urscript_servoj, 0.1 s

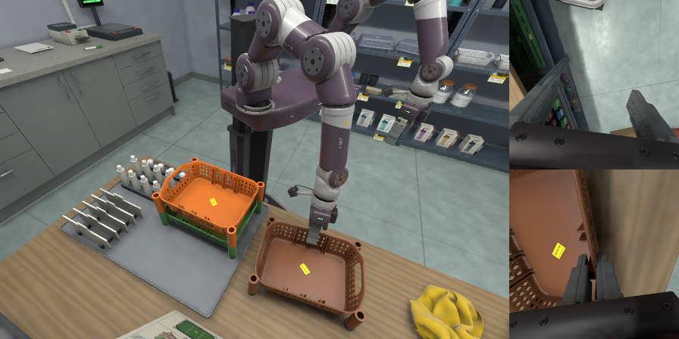R joints 5 29 62 74 -72 14 35, 432 -275 68, 15 -24 -96, -49 82 -29, 13. L joints -5 21 18 107 0 34 5, 424 159 253, 0 0 -100, 0 100 0, 94. Torso joints 832. Base. Camera 567 -671 680, -52 51 -68, 67 74 5
servoj([0.0940, 0.5077, 1.0844, 1.2929, -1.2643, 0.2421, 0.6043]) # right
rq_move(219) # right
servoj([-0.0831, 0.3695, 0.3224, 1.8636, -0.0019, 0.5863, 0.0847]) # left
rq_move(0) # left
set_torso([0.832])
set_base([0.000, 0.000, 0.0000])

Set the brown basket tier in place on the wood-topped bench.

servoj([0.0910, 0.5125, 1.1107, 1.2618, -1.2798, 0.2463, 0.6219]) # right
rq_move(255) # right
set_base([0.000, 0.000, 0.0004])
